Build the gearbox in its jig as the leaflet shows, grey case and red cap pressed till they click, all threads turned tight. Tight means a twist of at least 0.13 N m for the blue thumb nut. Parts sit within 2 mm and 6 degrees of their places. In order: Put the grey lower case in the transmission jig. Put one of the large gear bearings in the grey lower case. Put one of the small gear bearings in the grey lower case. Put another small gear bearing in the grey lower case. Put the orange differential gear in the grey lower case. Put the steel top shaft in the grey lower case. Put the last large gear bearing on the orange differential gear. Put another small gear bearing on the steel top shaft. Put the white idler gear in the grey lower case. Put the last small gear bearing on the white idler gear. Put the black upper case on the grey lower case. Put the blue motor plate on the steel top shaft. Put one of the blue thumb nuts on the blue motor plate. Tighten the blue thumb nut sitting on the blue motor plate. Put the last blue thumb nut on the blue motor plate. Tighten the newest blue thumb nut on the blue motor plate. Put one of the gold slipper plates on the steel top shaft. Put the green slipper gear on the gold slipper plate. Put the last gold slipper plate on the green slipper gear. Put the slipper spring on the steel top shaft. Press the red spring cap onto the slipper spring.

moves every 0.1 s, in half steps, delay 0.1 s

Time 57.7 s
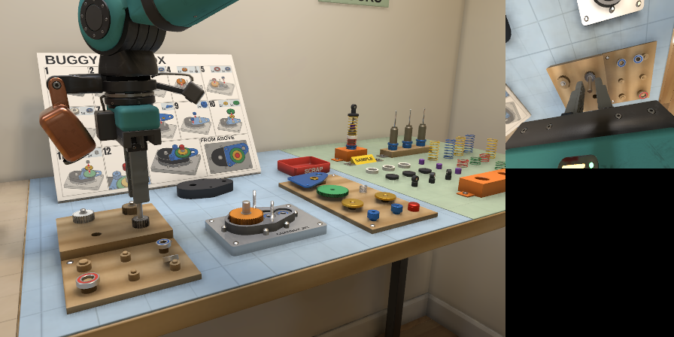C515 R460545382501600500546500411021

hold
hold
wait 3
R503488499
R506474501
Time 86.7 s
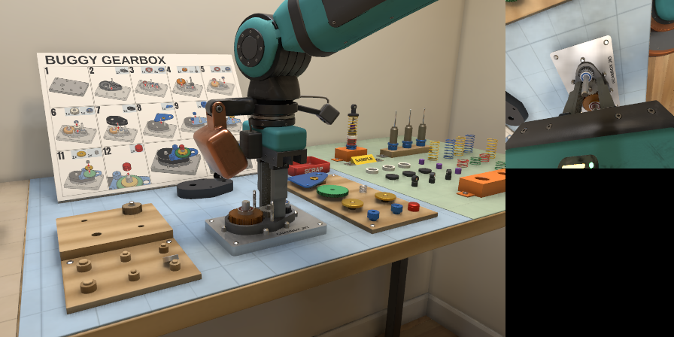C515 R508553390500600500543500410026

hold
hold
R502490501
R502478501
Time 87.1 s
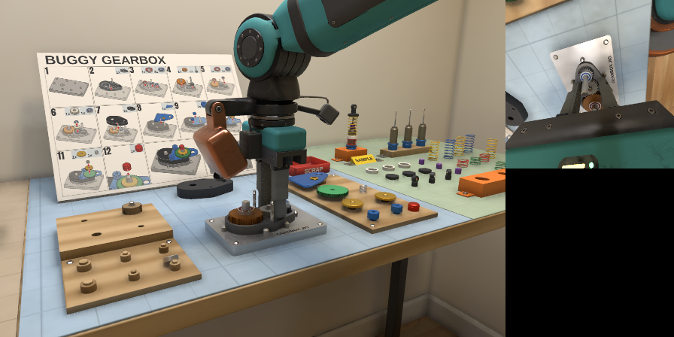C515 R507553390500600500543500410032

R501454498
R499426497
R496412494
R488416488
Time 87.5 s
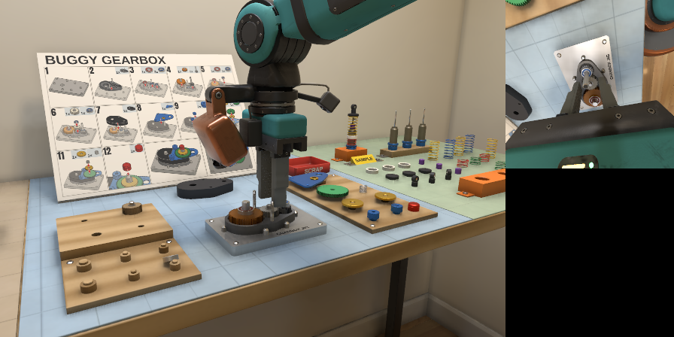C515 R507547390500600500543500410032

R482436483499492502500
R478460481497478505500
R476478480495464511500
R475490478492458511500
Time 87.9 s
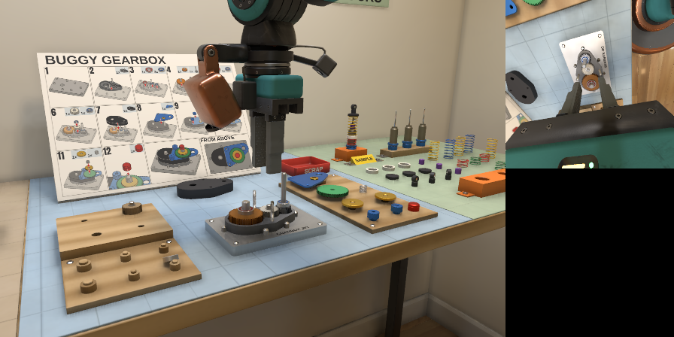C515 R505535387499600499547500412032

R474496477491454511500
R471502475490454510500
R468506472491454511500
R467510467489454512500
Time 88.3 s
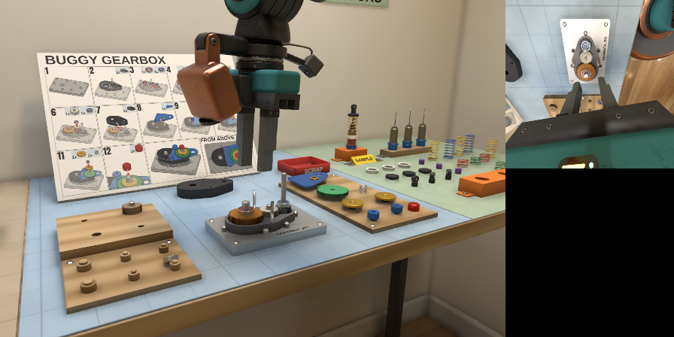C515 R500534384494600494568500426032

R465512467487454510500
R466514466486452509500
R467516467487452507500
R467516466487454506500
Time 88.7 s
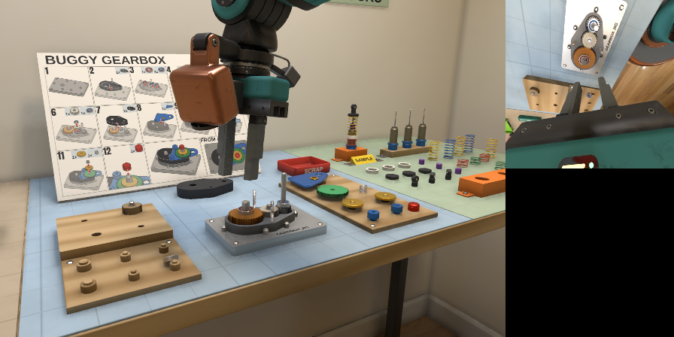C515 R494536379491599485585500447032

R468514465487454505497
R468514466487454506500
R469514467485454506500
R470514467485454504500
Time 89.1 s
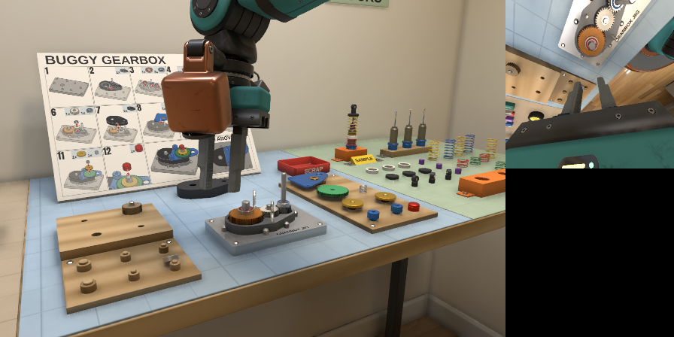C515 R489539373493597476596500472029

R468514466486454501500
R464516465486454500500
R463518463486454499500
R464520462486456498500
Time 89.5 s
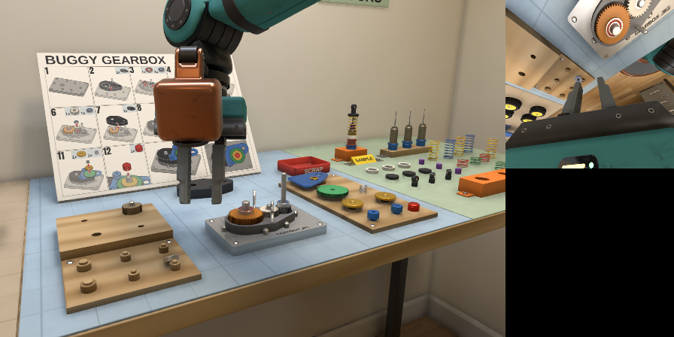C515 R483542368500595467600500499029

R468520464486454499500
R474518469486454498500
R480516476484454497500
R488514482485454494500
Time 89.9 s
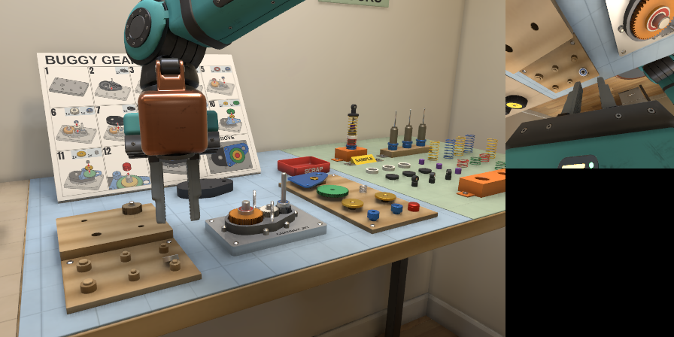C515 R477545362510592461597500525029

R495514490489462494500
R500516494493476497500
R502516496
hold
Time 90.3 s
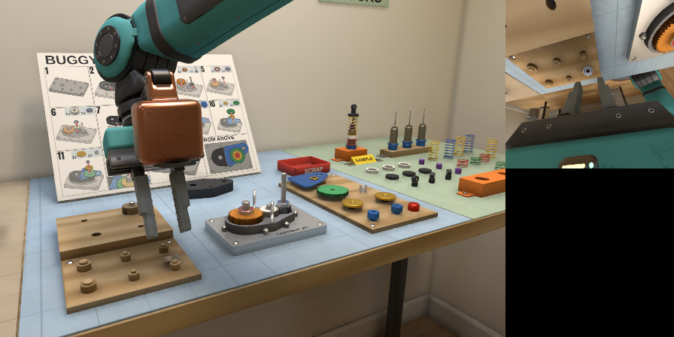C515 R475548360522588459588500547029

R503504499500498500500
hold
R502498501
hold
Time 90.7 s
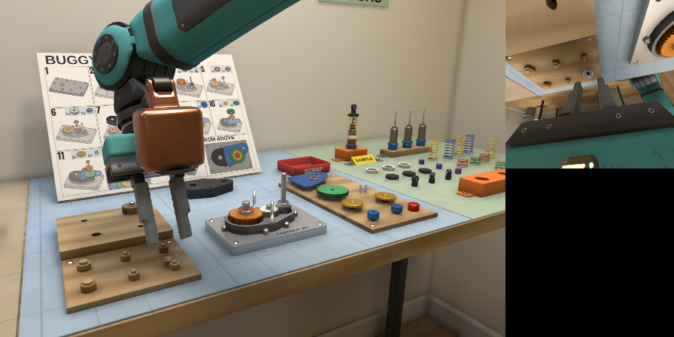C515 R476550360523588459588500548029

hold
hold
R501510498500502500500
R501520498
R503530499
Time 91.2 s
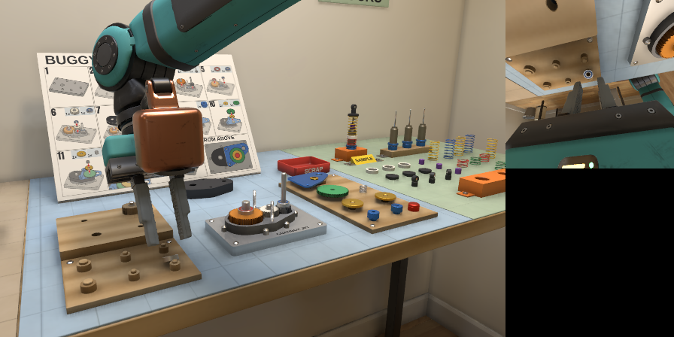C515 R475551360523588459588500548029

R503530499
R503522499
hold
hold
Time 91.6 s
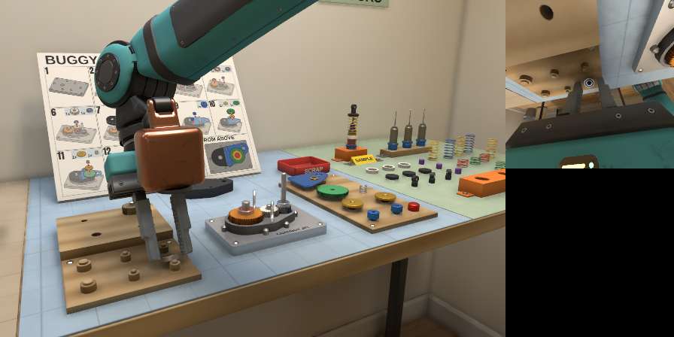C515 R476556360523588458588500548029

R500498500500502500471
hold
hold
R503498499
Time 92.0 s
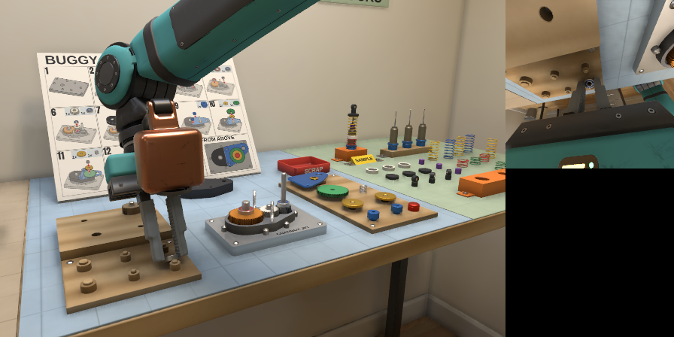C515 R475556360523588458588500547018

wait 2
R503486499
R500474500502502501500
R500462500505516503500
R501458503509530505500
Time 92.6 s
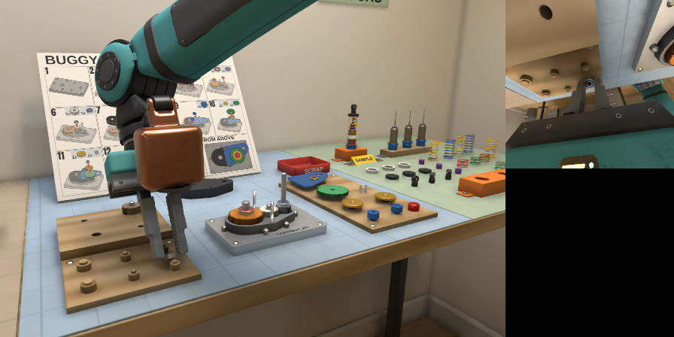C515 R475554360522588458589500547018

R504456506511540505500
R507458510513544506500
R510464512513544505500
R514468515513544504500
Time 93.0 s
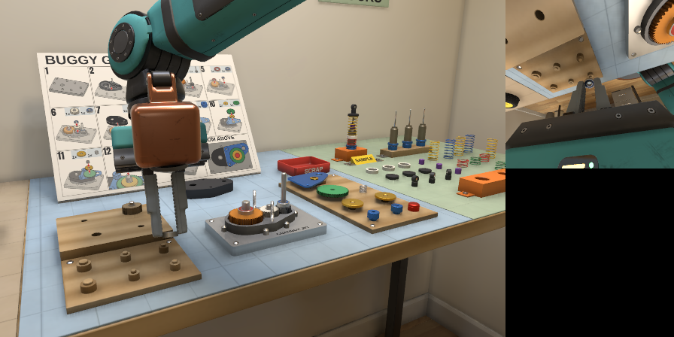C515 R476548361512591460596500528018

R520476521514544503500
R524480524514546500500
R529486529516546500500
R531488531516546498500
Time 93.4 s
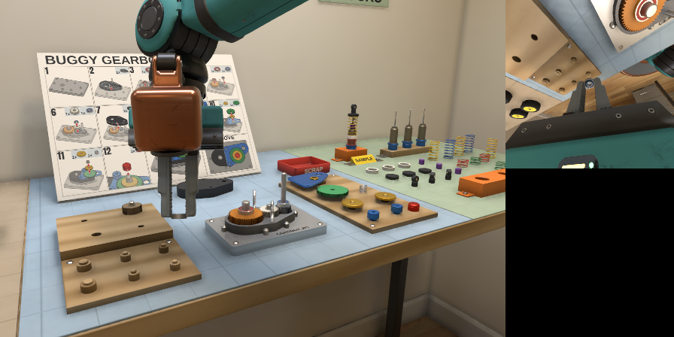C515 R478543364501594465600500503018

R535494535516544499500
R540498536514544498500
R541500537514544498500
R542500539514546497500
